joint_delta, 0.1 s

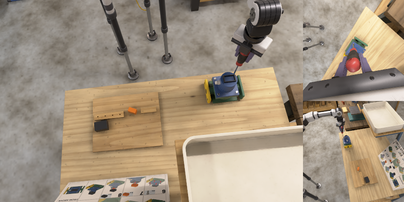R joints -58 109 93 81 71 90 -137, 797 171 237, 1 1 -100, 90 43 1, 33. Torso joints 670. Base. Camera 1072 -254 995, -34 6 -94, 43 90 -9

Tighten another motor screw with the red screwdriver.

R502497502497499501502490
